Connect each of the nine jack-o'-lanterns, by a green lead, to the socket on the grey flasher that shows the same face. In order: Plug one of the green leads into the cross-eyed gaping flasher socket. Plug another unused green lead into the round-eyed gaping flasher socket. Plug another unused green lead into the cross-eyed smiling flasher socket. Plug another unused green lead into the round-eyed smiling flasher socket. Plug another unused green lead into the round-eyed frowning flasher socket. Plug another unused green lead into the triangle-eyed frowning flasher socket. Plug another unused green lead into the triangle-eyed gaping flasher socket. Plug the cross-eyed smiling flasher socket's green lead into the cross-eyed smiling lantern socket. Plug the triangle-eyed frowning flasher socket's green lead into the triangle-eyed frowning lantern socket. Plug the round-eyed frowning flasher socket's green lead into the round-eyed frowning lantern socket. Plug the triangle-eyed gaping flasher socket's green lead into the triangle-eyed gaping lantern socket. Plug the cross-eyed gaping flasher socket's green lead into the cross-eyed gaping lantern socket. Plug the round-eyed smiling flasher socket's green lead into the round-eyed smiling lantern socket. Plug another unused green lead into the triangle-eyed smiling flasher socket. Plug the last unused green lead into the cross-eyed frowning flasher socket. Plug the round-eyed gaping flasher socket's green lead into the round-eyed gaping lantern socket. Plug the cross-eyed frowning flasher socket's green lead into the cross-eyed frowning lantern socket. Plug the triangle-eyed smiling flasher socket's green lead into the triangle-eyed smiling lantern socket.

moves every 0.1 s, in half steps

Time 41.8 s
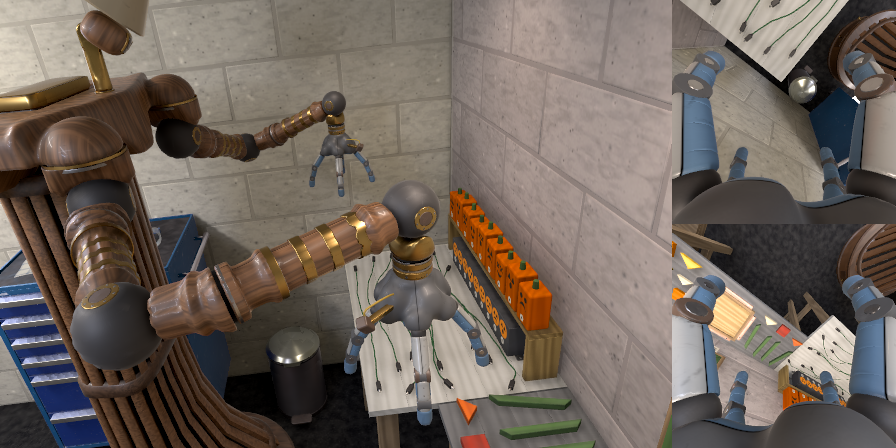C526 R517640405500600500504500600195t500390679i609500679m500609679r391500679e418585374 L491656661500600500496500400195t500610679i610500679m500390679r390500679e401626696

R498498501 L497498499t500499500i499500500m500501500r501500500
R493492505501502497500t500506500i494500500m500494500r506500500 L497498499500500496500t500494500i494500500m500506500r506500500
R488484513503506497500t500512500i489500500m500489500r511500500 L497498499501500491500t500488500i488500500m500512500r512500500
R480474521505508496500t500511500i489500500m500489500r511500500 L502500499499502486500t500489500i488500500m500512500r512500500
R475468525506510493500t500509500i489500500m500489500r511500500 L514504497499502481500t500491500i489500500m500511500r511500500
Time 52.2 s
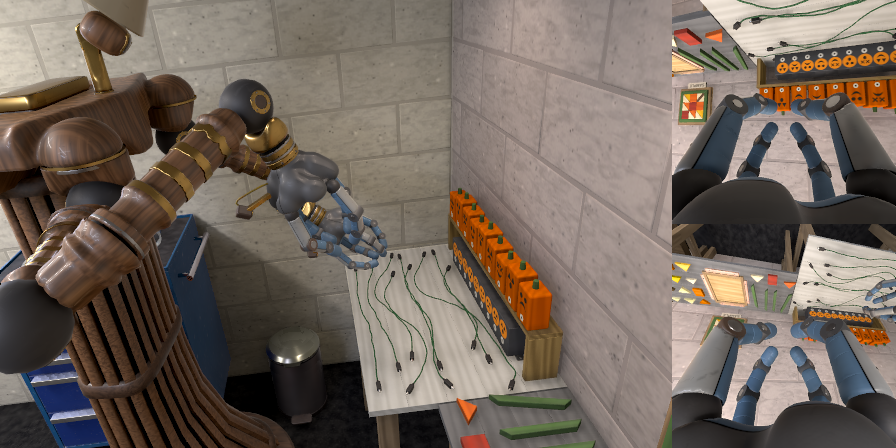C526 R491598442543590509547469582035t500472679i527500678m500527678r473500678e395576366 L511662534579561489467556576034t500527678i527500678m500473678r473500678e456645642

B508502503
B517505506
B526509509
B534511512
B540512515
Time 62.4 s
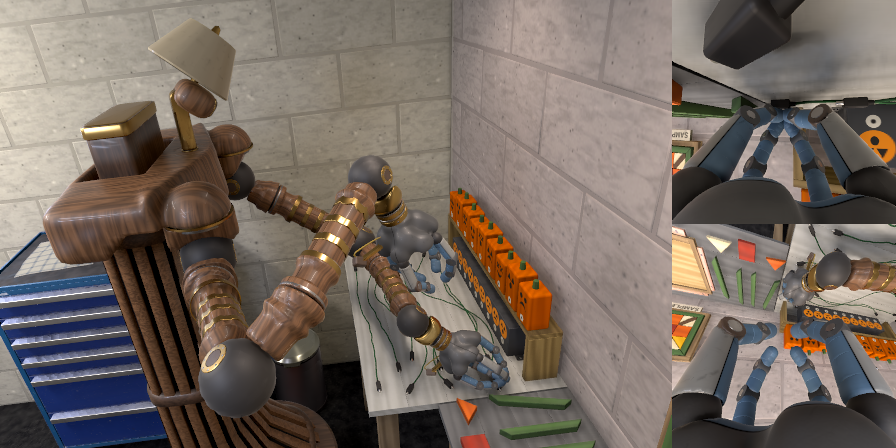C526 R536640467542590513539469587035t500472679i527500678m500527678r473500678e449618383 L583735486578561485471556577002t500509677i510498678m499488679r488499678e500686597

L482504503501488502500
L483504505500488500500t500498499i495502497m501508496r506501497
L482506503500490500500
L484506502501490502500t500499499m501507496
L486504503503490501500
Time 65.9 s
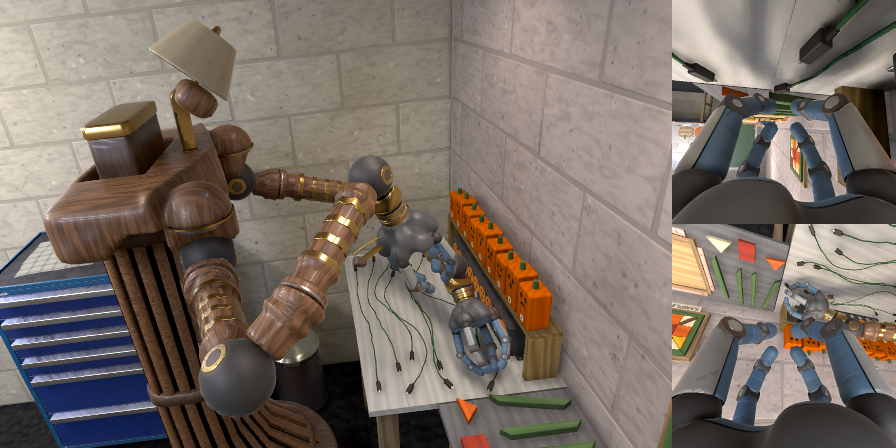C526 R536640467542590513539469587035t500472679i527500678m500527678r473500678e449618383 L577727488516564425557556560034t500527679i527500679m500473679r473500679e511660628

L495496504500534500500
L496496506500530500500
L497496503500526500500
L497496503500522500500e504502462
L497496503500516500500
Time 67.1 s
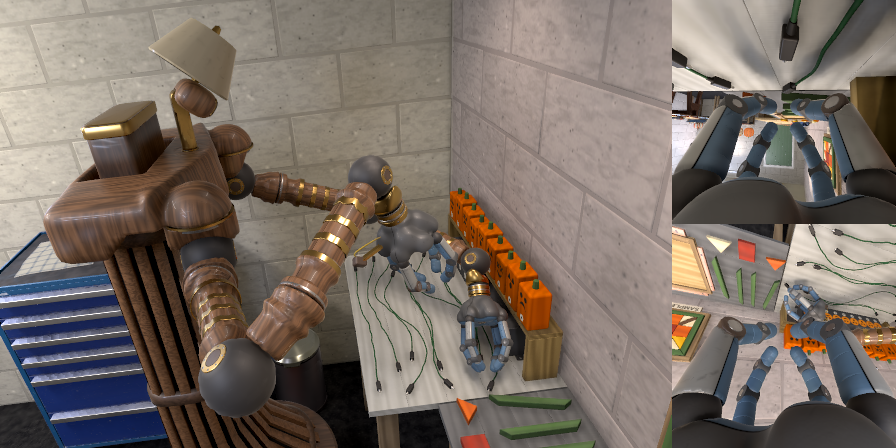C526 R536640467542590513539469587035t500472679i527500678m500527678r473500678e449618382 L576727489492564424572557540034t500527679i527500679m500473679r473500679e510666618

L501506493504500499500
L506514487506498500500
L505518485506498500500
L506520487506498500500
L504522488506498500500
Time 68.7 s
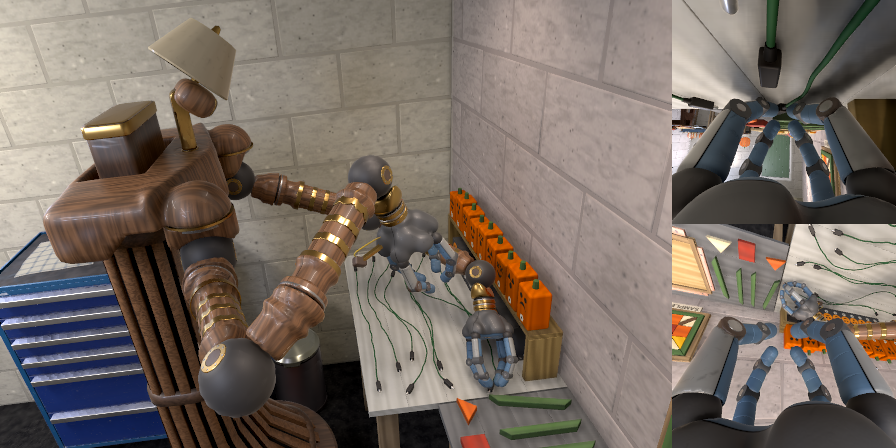C526 R536640467542590513539469587035t500472679i527500678m500527678r473500678e449618383 L579736484494569428572553546021t500519678i522497679m500479679r478500679e510666608

L494508500t500491493i479503487m500520487r520500487
Lt500486491i473504482m500526483r525500483
Lt500488493i476506485m500517489r517500489
Li477508486r513498492
Lt500489494
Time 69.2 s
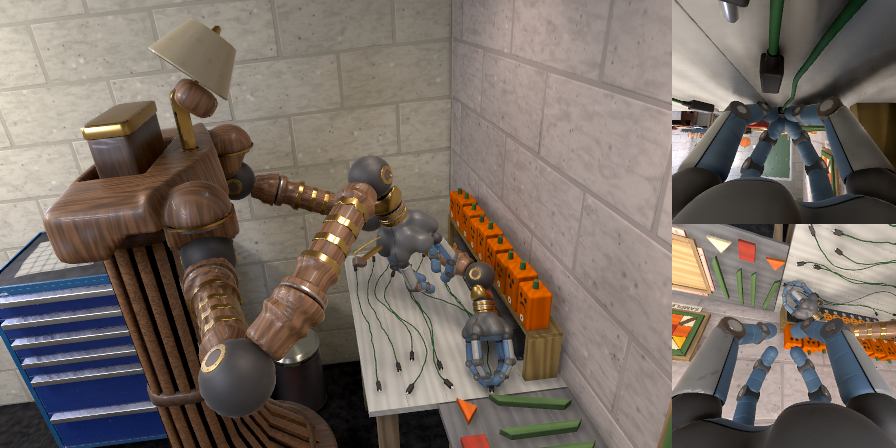C526 R536640467542590513539469587035t500472679i527500678m500527678r473500678e449618382 L578738484494569428572553545003t500516674i517494676m501493670r491503670e510667608

Li477509486
Li477509485
hold
L496492501t500488493i477510484m499512492r513497492
L494480500e506486500
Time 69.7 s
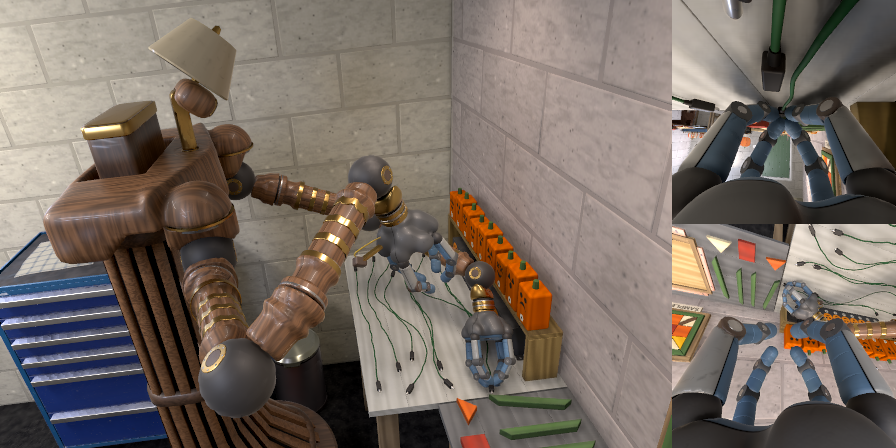C526 R536640467542590513539469587035t500472679i527500678m500527678r473500678e449618383 L578737484494569428572553545003t500516675i517494676m502493670r492503671e510667608

L490462502500496500500t500490495i480511487m498509495r510497494
L486444501500490500500t500494497i485511490m498505498r505497497
L483426507498484501500i485512490
L479410513497476499500t500493496e511446565
L476406527497472499500t500491495i482511489m498507496r508497496e510426578
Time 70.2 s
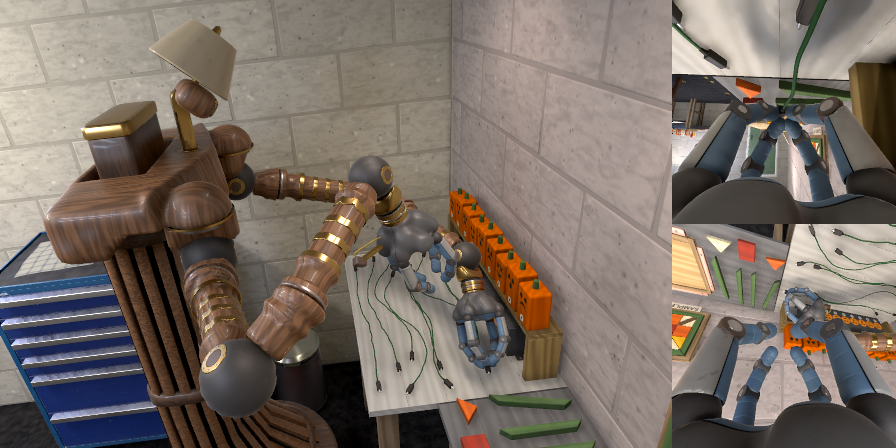C526 R536640467542590513539469587035t500472679i527500678m500527678r473500678e449618383 L574718486506569428564553556004t500517675i517496677m502493671r491503671e513656621

L473408545496472500500i482511489e506416584
L474422564496472500500t500488494i479511487m498509494r511497494
L475436579496472500500t500486492i477511484m498512492r513497491
L477450589496472501500t500485491i475511483m498513491r514497490
L478460597498472501500r514497490e470460587
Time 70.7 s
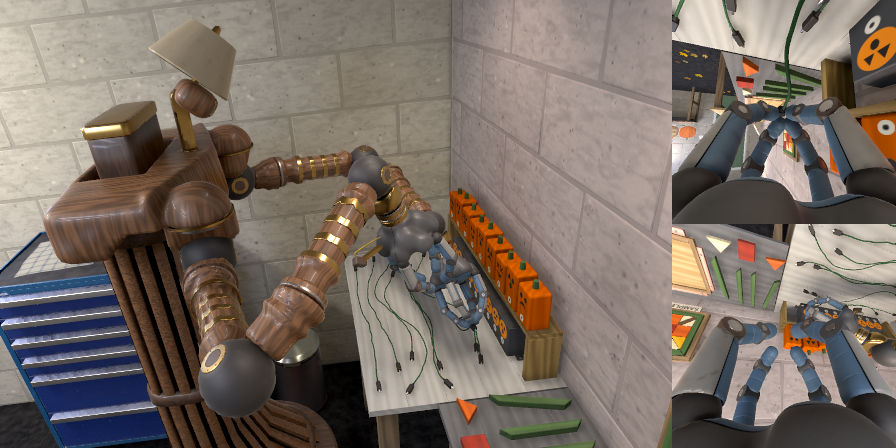C526 R536640467542590513539469587035t500472679i527500678m500527678r473500678e448618382 L569700506527566430547554570003t500516675i517496677m502493671r492503671e511634648

L482468600497472499500t500485491e464476588
L482472600497472499500
L483476602498472501500
L485478603497470499500
L487490602497470499500
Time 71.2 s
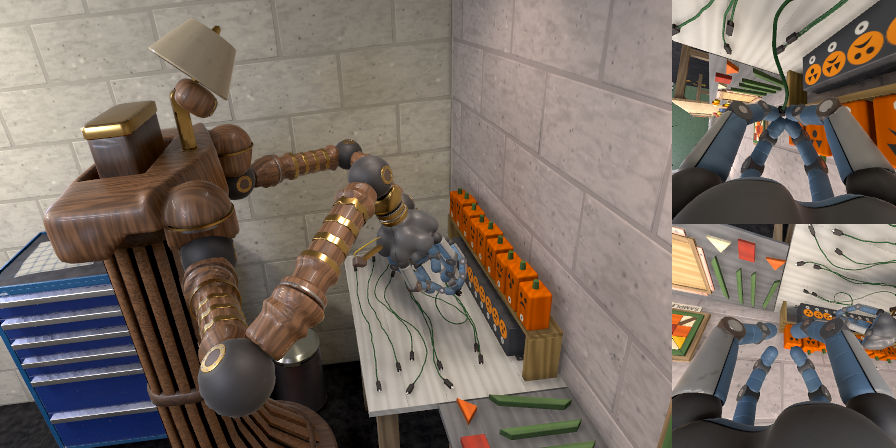C526 R536640467542590513539469587035t500472679i527500678m500527678r473500678e448618382 L565693535547564439527556579003t500516675i517496677m502493671r492503671e497635673

L490504603497470499500t500484491i475512483e442544566
L493516602499470498500e442546560
L494530599499470498500e439558552
L497542596499470498500t500486491i475513483e436570545
L500552592499470496500e436576534
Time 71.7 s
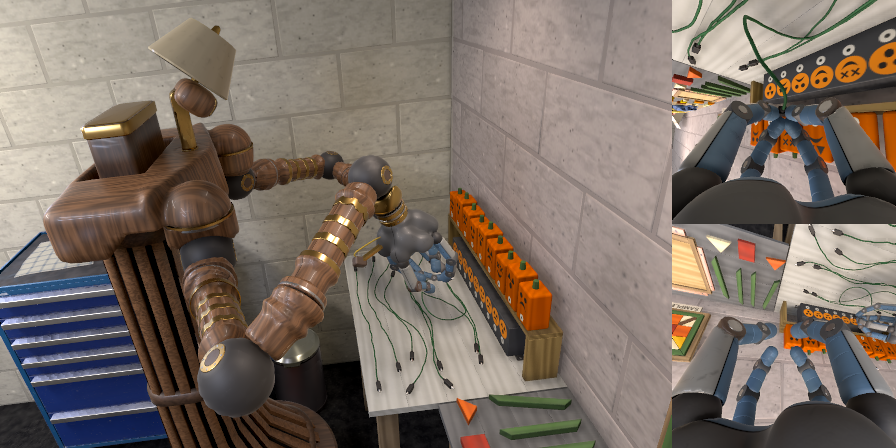C526 R536640467542590513539469587035t500472679i527500678m500527678r473500678e448618382 L564700562563562453505557582003t500516676i517496677m502494670r492503671e479650690

L501556588499470496500e438576527
L503558587499470498500e437576521
L503558587501470497500e437574514
L500558586501470497500t500487492i477514485m498510493r511497493e437570510
L504558585501470497500t500485491i475514483m498513492r514497491e439568505
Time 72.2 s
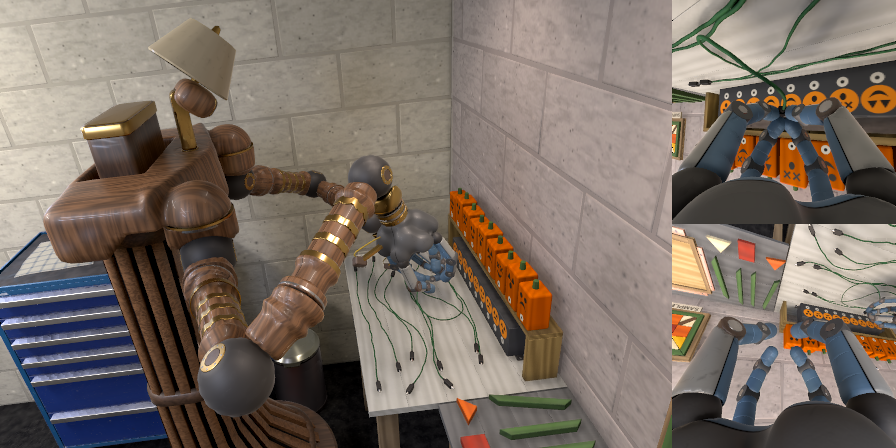C526 R536640467542590513539469587035t500472679i527500678m500527678r473500678e448618382 L565716587575560472484557580003t500516675i517496677m502494670r492503671e461670696

L508558585501470497500t500487492i478514485m498510494r511497493e445564498
L518554577501470497500t500486492i476514484m498512493r513497492e458556491
L529550566499474498500t500487492i477514485m498510493r511497493e475548482
L536542548499478498500t500485491i476514483m498512492r513496491e495540476
L542530529501482497500t500486492i477514485m498510494r511496493e515530473
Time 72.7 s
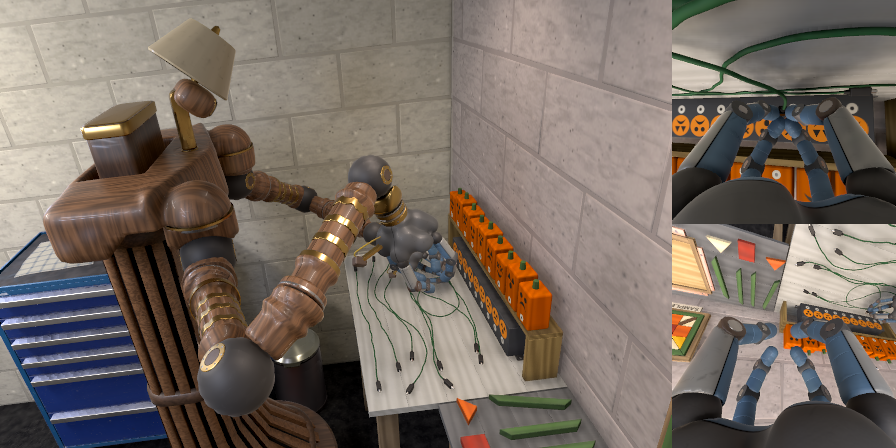C526 R536640468542590513539469587035t500472679i527500678m500527678r473500678e448618382 L573730605581558491467558574003t500516676i518496677m502494671r492504671e450684694

L540518514501488497500t500485491i476514483m498511492r513496491
L533510506t500484490i474514482m498513491r514496490
L520502501500498500500t500486492i477514485m498510494r511496493
L507500501t500489494i480514488m498507496r508496495
L500498500t500490494i483513489m498505497r506496496
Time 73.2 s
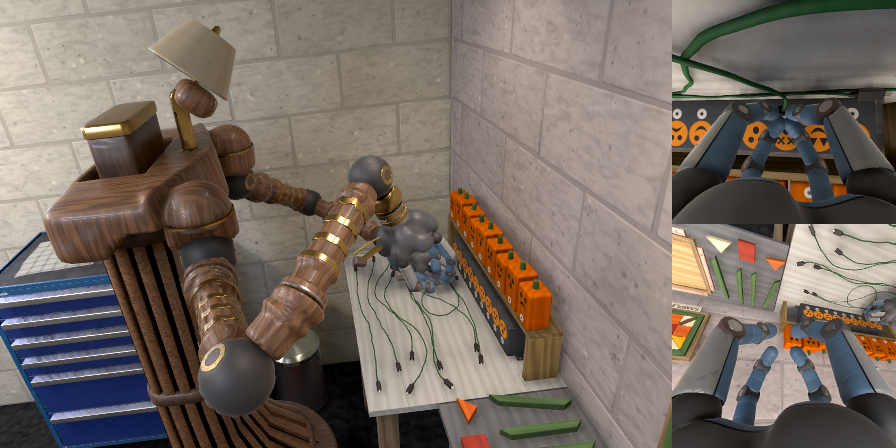C526 R536640467542590513539469587035t500472679i527500678m500527678r473500678e448618382 L580732607582558495464558573003t500517676i518496677m502494671r492504672e454687690

Lt500489494
hold
hold
L500496500501484502500
L504494500500468504500
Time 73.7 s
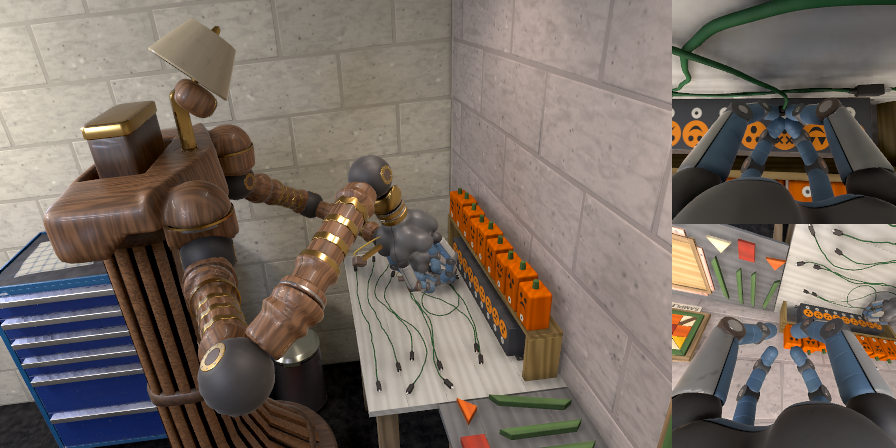C526 R536640468542590513539469587035t500472679i527500678m500527678r473500678e448618382 L580732607581559501458558570003t500517676i518496677m502494671r491503672e455688688

L506494498500462506500t500488493i481513488m498507496r508497495
L506494498500464506500t500486491i478513485m498509493r511497493e547522445
L504496499501478504500t500484490i476513484m498512492r513497491
L507498501t500483489i474513482m498513490r515496490
L508498503500496500500t500488493i481513488m498506496r507496495
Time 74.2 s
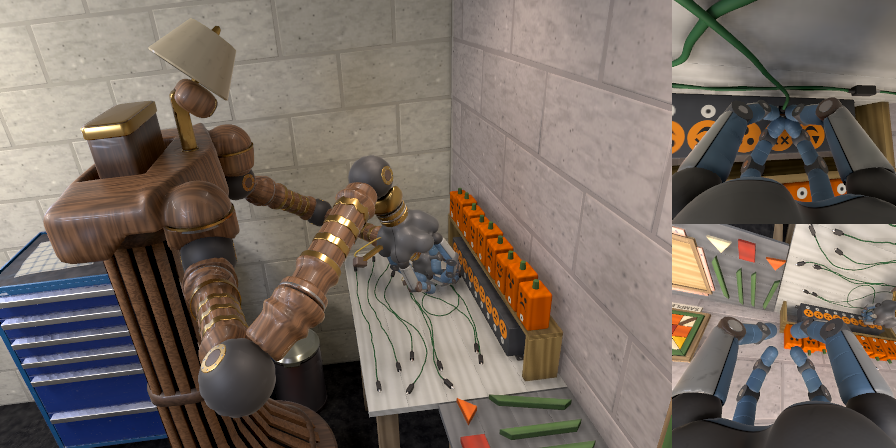C526 R536640467542590513539469587035t500472679i527500678m500527678r473500678e448618382 L582731607577562518442556559003t500516676i517496677m502494671r492504671e464693677

L510498503t500491495i483513489m498505497r506496496
L509500501t500489494
L509500501
L510498503t500488493i481513488m498507496r508497495
L510498504t500486492i478512486m498509494r511497494
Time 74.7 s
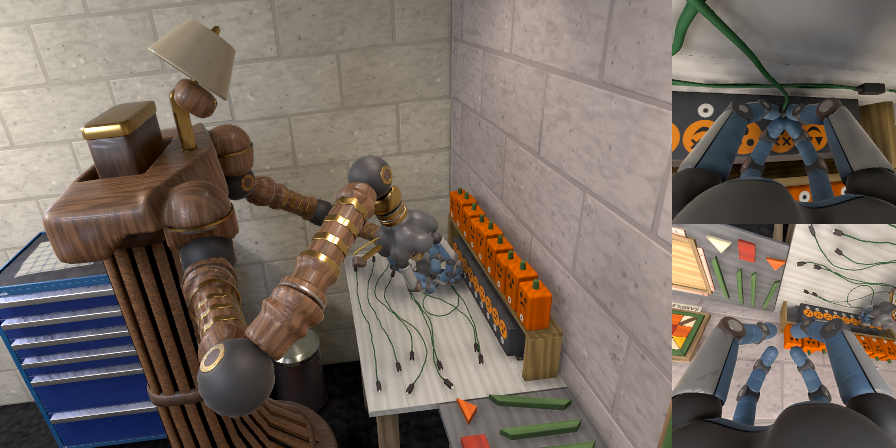C526 R536640467542590513539469587035t500472679i527500678m500527678r473500678e448618382 L585731607577562518441556559003t500517676i518498677m503494671r492504672e466693676

Lt500484490i476511484m497512492r513497491
L505500507i474511483m497513491r514496491
Lt500486491r514496490
hold
hold
hold
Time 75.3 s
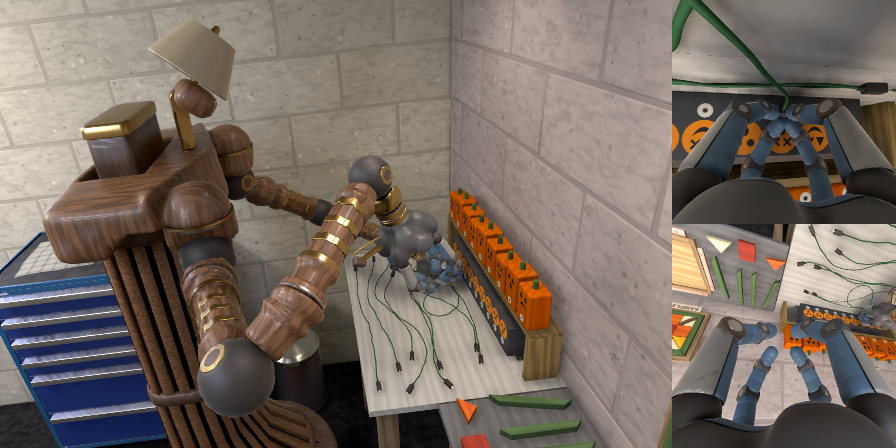C526 R536640467542590513539469587035t500472679i527500678m500527678r473500678e448618382 L585731607577562518441556559002t500517676i518497677m503495671r493504671e466693676

L499498503t500489494i480504488m498509494r510497493
L498498501499500498500t500496498i493503497m499503498r504499498
L498500501499502498500t500501500i501500500m500499500r499500500
L497500503500504500500t500501500m500499500r499500500
L494500502500506500500t500501500i501501500m500498500r498500500
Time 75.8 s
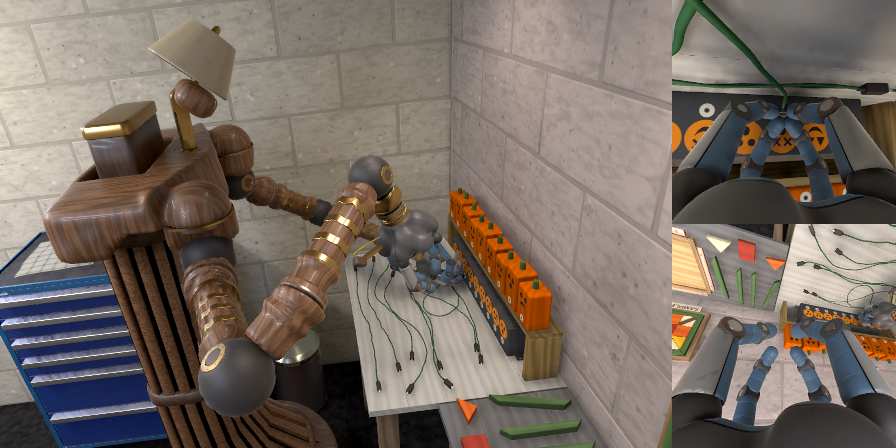C526 R536640467542590513539469587035t500472679i527500678m500527678r473500678e449618383 L585731607577562516443556560006t500519677i520497678m503493671r491504672e465693676

L492500501500506500500t500501499i501501499
L492500501500506500500
L492500501500508500500
L492500501500508500500
L493498503500506500500
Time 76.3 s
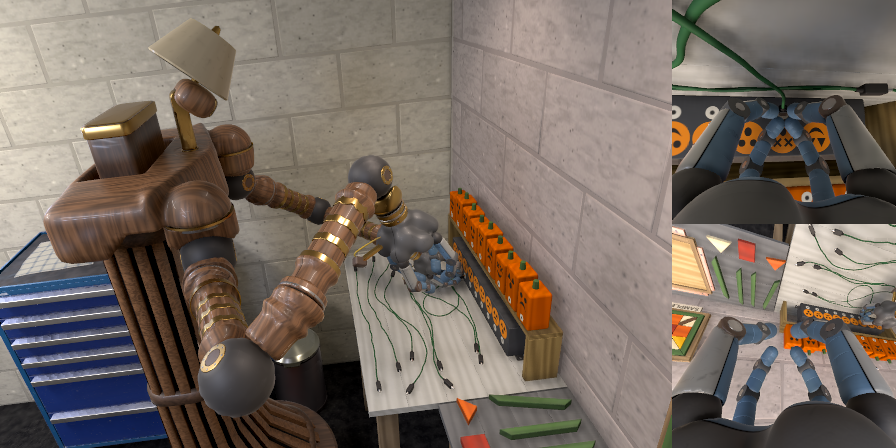C526 R536640467542590513539469587035t500472679i527500678m500527678r473500678e448618382 L584732606578562511447556564009t500520676i521497677m503492671r490504672e463692679

L493498503500506500500
L493500503500506500500t500499500
L493500503500506500500t500501501i501501501m499494502r496499502
L492500501499508498500t500503502i502502501m498490505r491497504
L492500501500508500500t500504502i503502501m497488506r489497505e496488512
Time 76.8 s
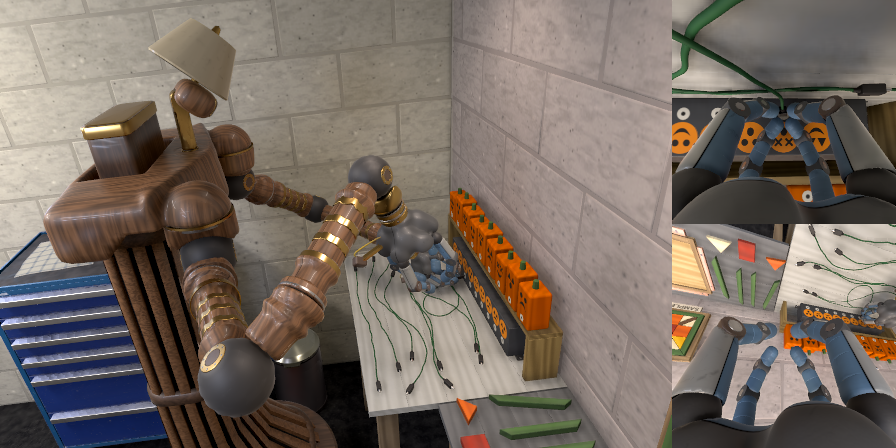C526 R536640467542590513539469587035t500472679i527500678m500527678r473500678e448618382 L582732606579561507451556567014t500521677i522498678m503487673r486503673e460691682

L494498500498506501500i503501501m498490505r490497505e500488511
L496498501t500502501i502501501m499493503
Lr496499502
Lm499497501
hold
hold
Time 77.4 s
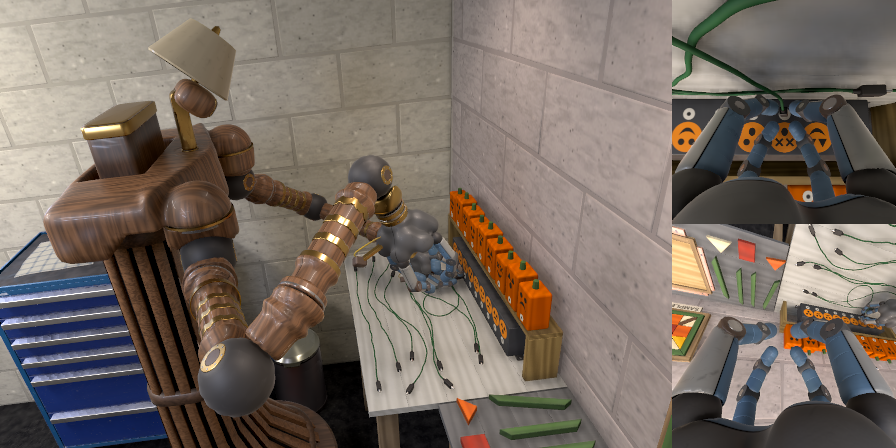C526 R536640467542590513539469587035t500472679i527500678m500527678r473500678e448618382 L581732606579562504452556568029t500524679i525500679m500476678r476500678e460690684

L497504499
L499510498t500498500i497500500m500502500r502500500
L499508498t500492500i492500500m500507500r508500500
Lt500493500i494500500m500506500r506500500
Lt500495497i491500496m500508496r508500496
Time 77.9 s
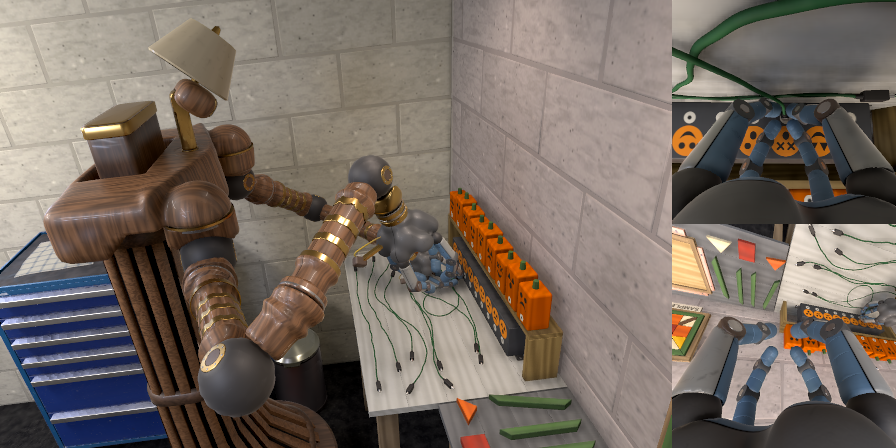C526 R536640467542590513539469587035t500472679i527500678m500527678r473500678e448618382 L582734606579562504452556568017t500518679i519500679m500481679r482500679e460691683

Lt500499500i498500500m500501500r502500500
Lt500497501i496500501m500503501r503500501
Lt500498501m500501502r501500502
Lt500496500m500504500r503500500
Lt500495497i492500495m500507496r507500496
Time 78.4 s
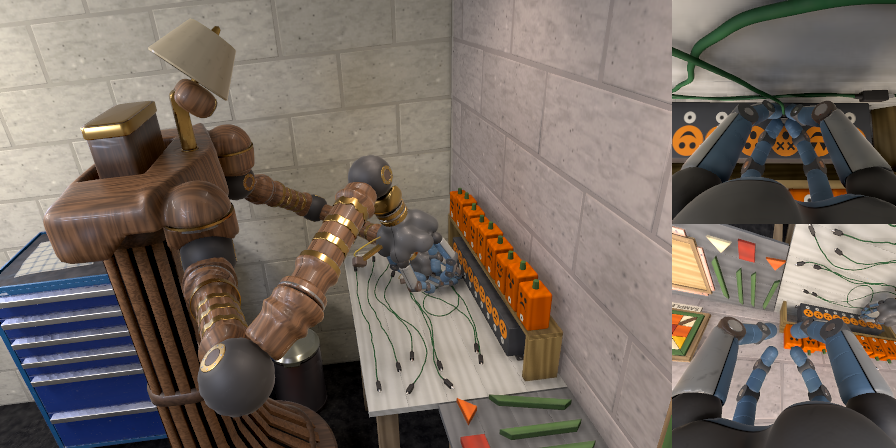C526 R536640467542590513539469587035t500472679i527500678m500527678r473500678e448618382 L581734606579562504452556568011t500516679i516500680m500485678r484500679e459691683

Lt500488493i481500489m500516491r517500490
Lt500483490i475500484m500521486r523500485
Lt500486492i478501486m500518489r521500487
L498498501i479501488r520500488
L499496503i480502488m501517490r519500489
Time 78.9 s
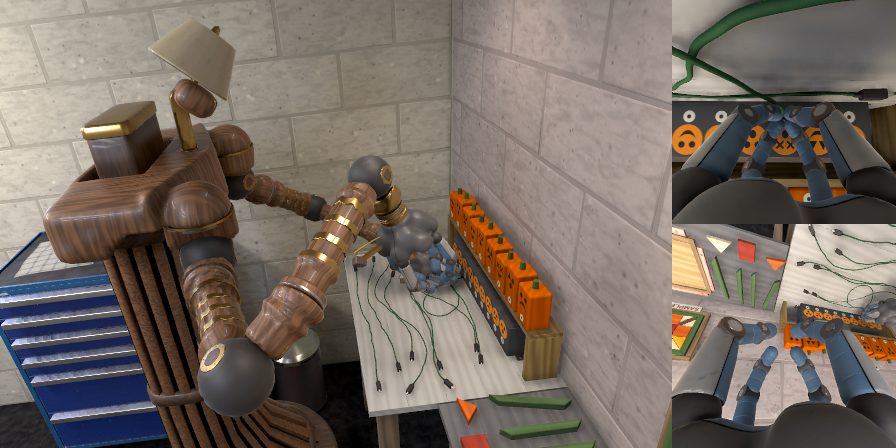C526 R536640467542590513539469587035t500472679i527500678m500527678r473500678e448618382 L581733606579561504452556568006t500513678i513498678m499487677r487500678e459690683

L501490504t500488493i481502488m501516490r518500489
L506492504i481502489m501515491r517500490
L512496504t500489494i482502490r515500491
L515500505i483502490m501514492
L517500506t500490495m501512493r513499492
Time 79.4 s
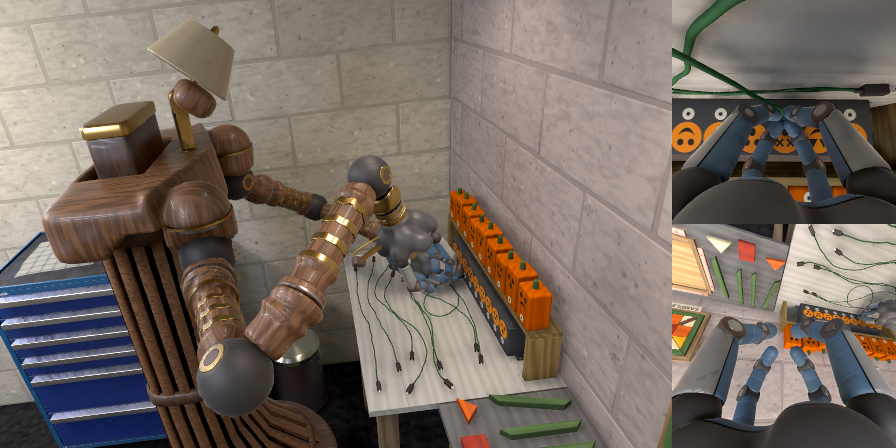C526 R536640467542590513539469587035t500472679i527500678m500527678r473500678e449618382 L582732606578562504452556568005t500514678i513499678m499489677r488501677e460690683

L522502506t500494497i489502495m501506497r508499496
L523502508t500495498i493501496m500503498r504499498
L517500506501500497500
hold
hold
L508498503
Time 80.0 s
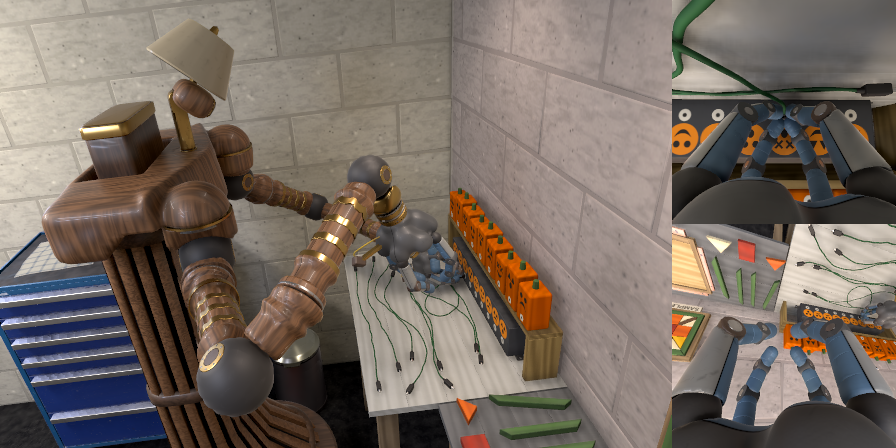C526 R536640467542590513539469587035t500472679i527500678m500527678r473500678e449618383 L583733606578562504452555568007t500516679i514500679m500489676r489501677e461689683

L501496502
L498496501
L496496500i491500496r505499498
Lt500493496i490500495m500505498r506499497
Lt500492495i488500494m500506497r507499496
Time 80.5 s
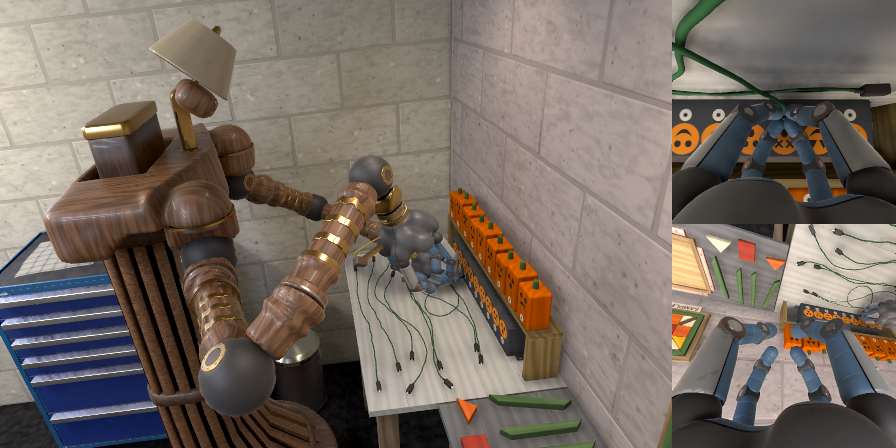C526 R536640467542590513539469587035t500472679i527500678m500527678r473500678e449618382 L583732606578562504452556568007t500515679i514500679m500489676r489501677e460690683

Lt500491495i487500493m500507496r508499495
Lm500508496r509499495
Lm500507496r508499495
L500498500t500496497i493501495m500502498r502499497
Lt500505499i505501499m500492501r492499501
Lt500512500i512501500m500485502r485499502
Lt500512500i514500501m500485503r485499503
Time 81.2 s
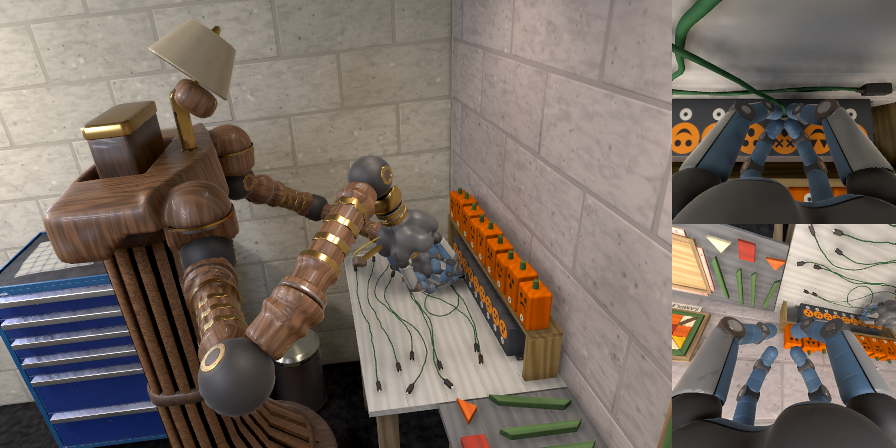C526 R536640467542590513539469587035t500472679i527500678m500527678r473500678e448618382 L583732606579562504453556568017t500520678i518500678m500483677r483500677e460690683

L494496502i511500501
L492492501t500503500i505500501
L486484501i501500500e502490506
L478474500t500499500
L467464492500504500500
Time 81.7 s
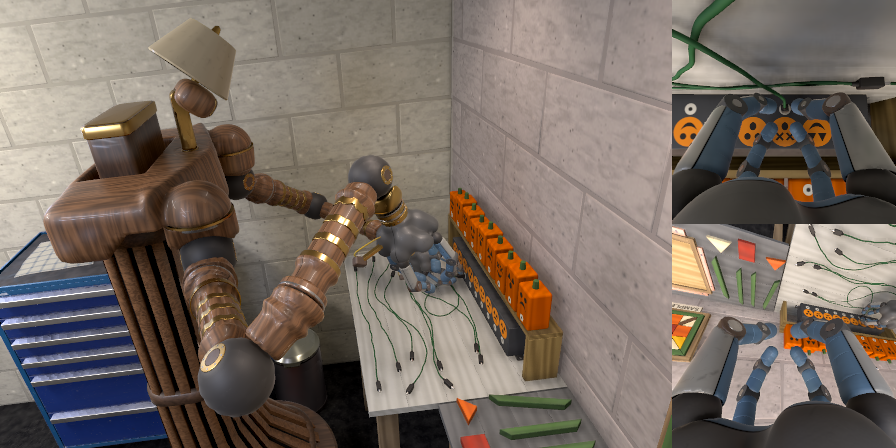C526 R536640467542590513539469587035t500472679i527500678m500527678r473500678e448618382 L580729606579561504453556568035t500528679i528500679m500473679r473500679e460689685

L455456484500510500500
L442458474500522500500
L436464465499530503500e478462543
L441470450499536503500e489458537
L449478436498538501500e500460526
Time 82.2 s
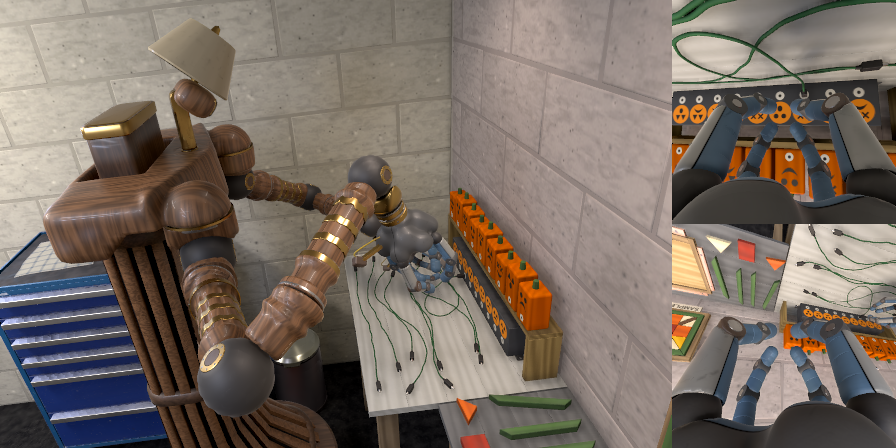C526 R536640467542590513539469587035t500472679i527500678m500527678r473500678e448618382 L565719596577562487468556577034t500527679i528500679m500473679r473500679e455681693

L464486426498538501500
L478490418499538503500
L489494414499538503500
L497498413498538501500
L504500412498538501500
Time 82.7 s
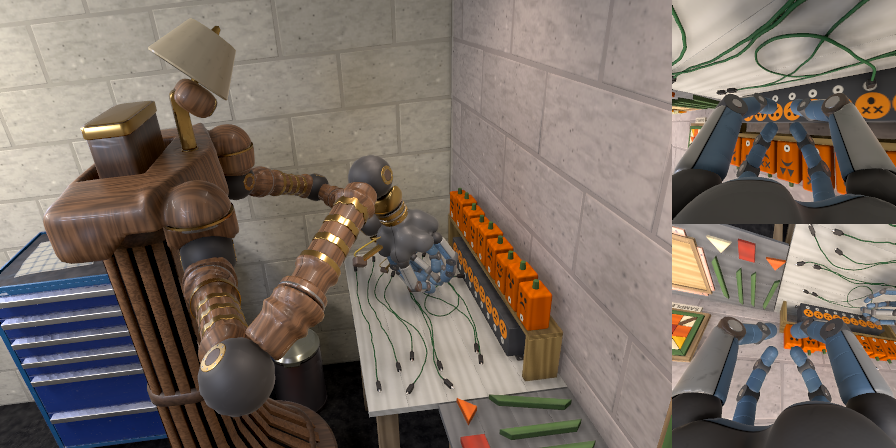C526 R536640467542590513539469587035t500472679i527500678m500527678r473500678e449618382 L560717573567563461496556583035t500527679i528500679m500473679r473500679e464672693

L506500413501538502500e572442476
L508500413501538502500e578434469
L508500413498538501500e577432461
L508500413498538501500
L508500413498538501500
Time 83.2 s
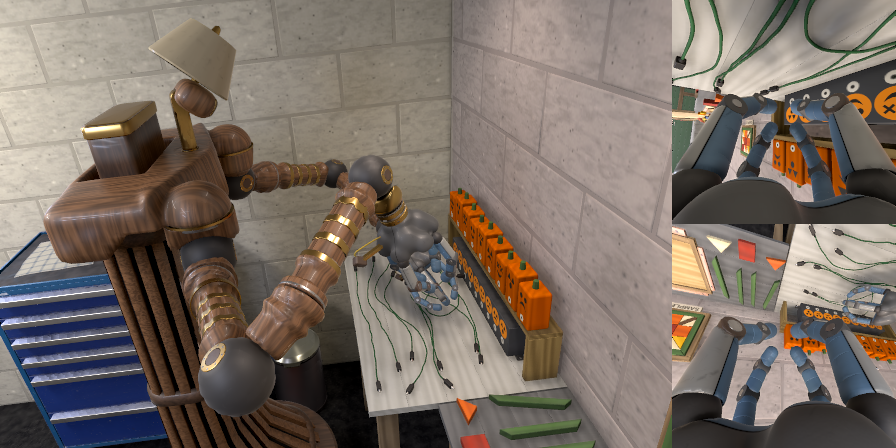C526 R536640467542590513539469587035t500472679i527500678m500527678r473500678e448618382 L561718548549564440524556579035t500527679i528500679m500473679r473500679e484655683

L513502413499538503500
L515504419501536502500
L515502440500526500500
L513502462500518500500e547416434
Re505500502 L510502477500514500500e539422435
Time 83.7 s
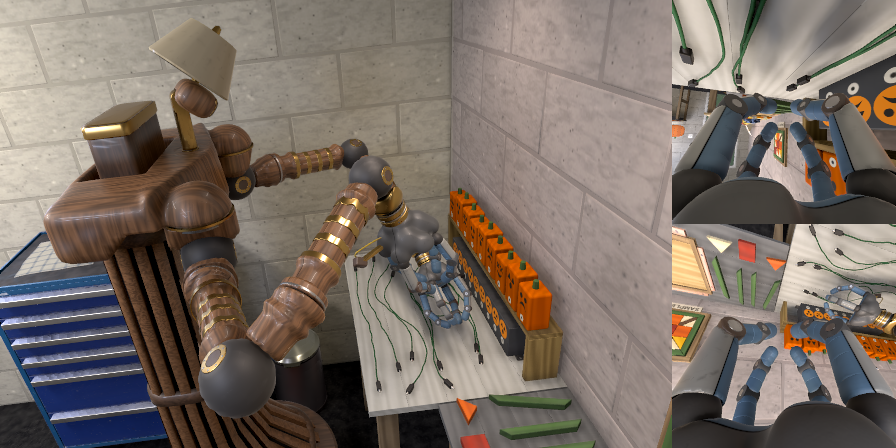C526 R536640467542590513539469587035t500472679i527500678m500527678r473500678e448618382 L564719528529564429545556570035t500527679i528500679m500473679r473500679e503630664

Re505502502 L511500478499512498500e529454448
L511502474499510498500e517506467
L512504471500512500500
L516512465501516502500
L526516464500520500500
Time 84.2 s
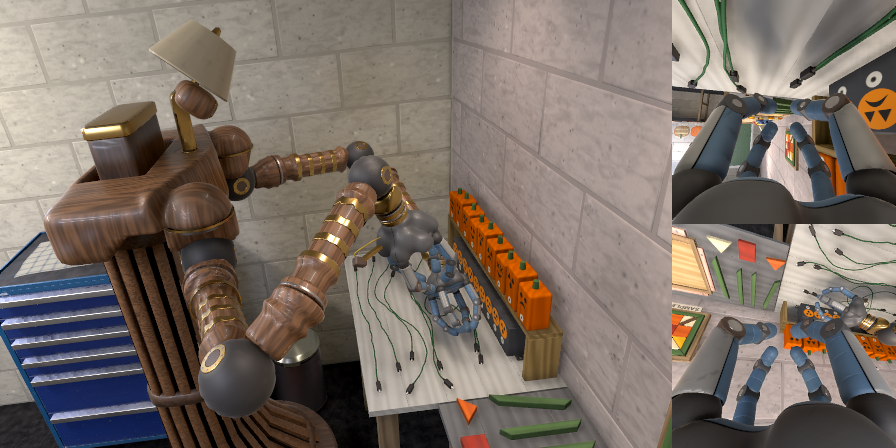C526 R536640467542590513539469587035t500472679i527500678m500527678r473500678e448618383 L569721520520564426553556563035t500527679i528500679m500473679r473500679e507636656

L531518464500522500500
L534520471500520500500e504580447
L530518477500516500500e506556446
L522514485499510498500e504538457
L514510492499504498500
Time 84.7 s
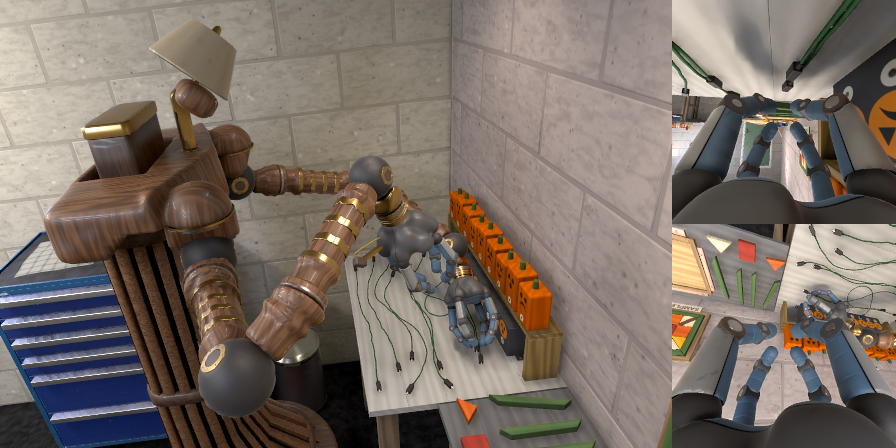C526 R536640467542590513539469587035t500472679i527500678m500527678r473500678e448618382 L577727512507565424563557553035t500527679i528500679m500473679r473500679e508656645

hold
hold
hold
hold
hold
hold
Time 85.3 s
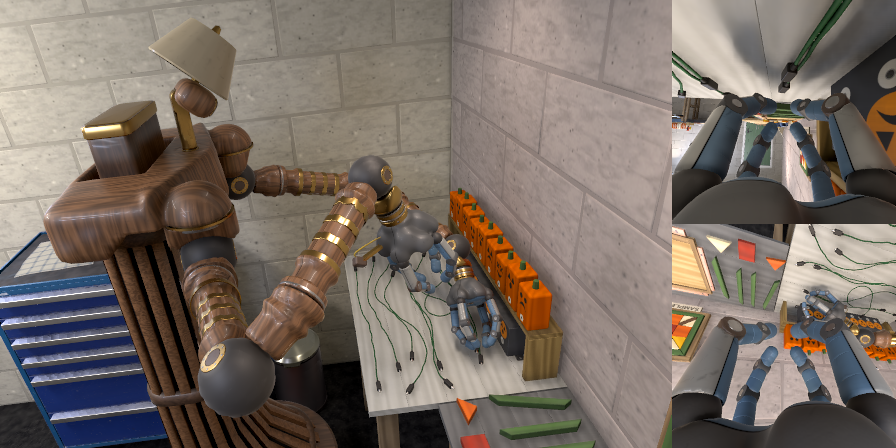C526 R536640467542590513539469587035t500472679i527500678m500527678r473500678e448618382 L578727512507564424563556553035t500527679i528500679m500473679r473500679e508656643

hold
L499496503
hold
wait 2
L499510496
L499522492
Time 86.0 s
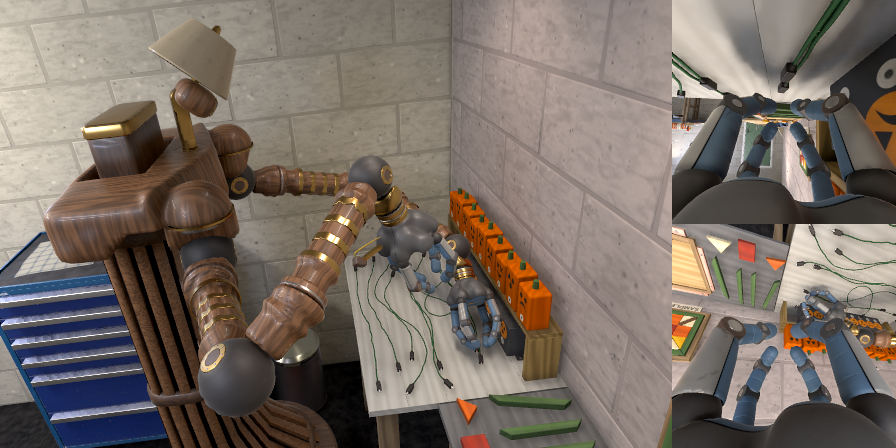C526 R536640467542590513539469587035t500472679i527500678m500527678r473500678e448618382 L578728511507564424563556553035t500527679i528500679m500473679r473500679e508657643

L499530492
L500530494
L497526497e500518483
L498520501t500498500i498500500m500503500r503500500e499512487
L498514501t500492500i492500500m500509500r509500500e500510489
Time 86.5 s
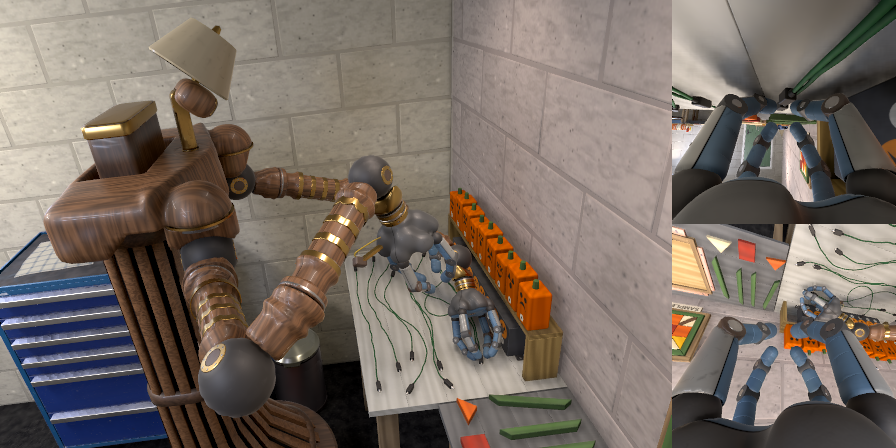C526 R536640467542590513539469587035t500472679i527500678m500527678r473500678e448618382 L579735510507564424563556553032t500525678i527499678m500473679r473500679e507662640

L496510501t500493501i491501501
L496508501t500495498i490501495m500512494r512500494
Lt500490493i481502488m500520487r520500487
Lt500486489i474504481m500525482r525500482
Lt500487491i478506485m500518487r518500487
